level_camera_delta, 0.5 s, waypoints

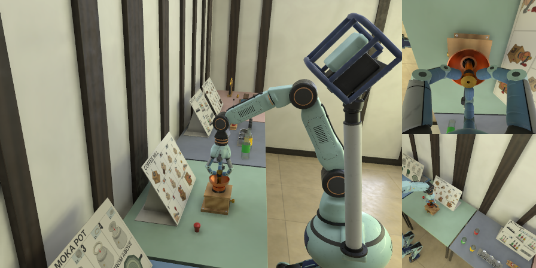R 104 686 1283, 0 100 -1, -80 0 61, 31, tips 0 -24 132, 20 12 133, -21 12 132. Base. Camera 855, 1 36 93, 100 -3 0

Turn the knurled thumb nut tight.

R500500500500373500499t500500499i500501500m501500500 B501500500
